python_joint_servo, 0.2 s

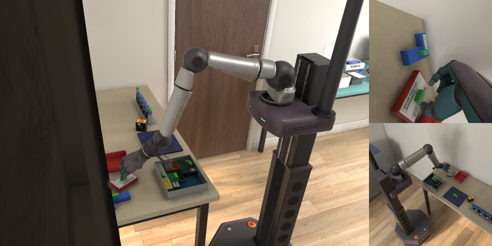R joints 11 80 8 78 3 -27 -62, 690 -64 916, 31 -48 -82, 83 55 0, 22, tips 15 21 124, 15 73 125, 6 43 74, -10 40 66, -21 39 59. Torso joints 939. Base. Camera 763 1017 1801, -25 -83 -50, -96 27 3
arm.servo_j([0.183, 1.391, 0.144, 1.369, 0.055, -0.470, -1.080])
arm.gripper.move(0.022)
arm.move_thumb(0.015, 0.021, 0.124)
arm.move_index(0.015, 0.073, 0.125)
arm.move_middle(0.006, 0.043, 0.074)
arm.move_ring(-0.010, 0.040, 0.066)
arm.move_little(-0.021, 0.039, 0.059)
torso.move(0.939)
base.move(0.000, 0.000, 0.000)

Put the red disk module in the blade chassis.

arm.servo_j([0.207, 1.458, 0.151, 1.286, 0.020, -0.457, -1.066])
arm.move_middle(0.006, 0.043, 0.073)
